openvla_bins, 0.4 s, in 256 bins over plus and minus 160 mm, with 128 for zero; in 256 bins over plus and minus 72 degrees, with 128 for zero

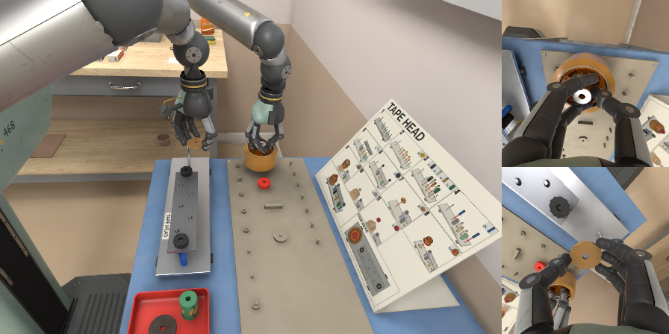R -141 -69 786, -6 78 62, -78 -43 45, 44, tips 0 -30 144, 23 24 146, 0 31 146, -23 22 146. L 34 -63 881, -12 78 62, 99 1 17, 20, tips 0 16 145, 23 8 142, 0 -22 147, -23 7 143. Base. Camera 583, 7 -77 -63

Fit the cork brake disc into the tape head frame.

109 122 144 128 128 128 59 128 128 128 128 128 128 128 128 128 128 128 128 128 128 128 128 128 128 11 128 128 128 128 128 128 128 128 128 128 128 128 128 128 128
